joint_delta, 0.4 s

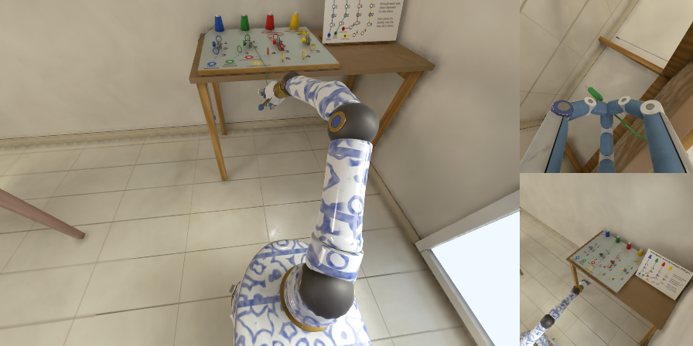R joints 23 46 36 68 -17 21 -9, 819 18 666, 77 21 -61, 59 14 80, 0, tips 0 -6 135, 7 4 135, -6 4 136. Torso joints 107. Base. Head -6 51. Camera 15 143 1125, 62 -7 -78, -11 -99 0

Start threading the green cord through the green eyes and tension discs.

R447468448462469610603501t500507495i491494494m510493493 B500500500 E501500
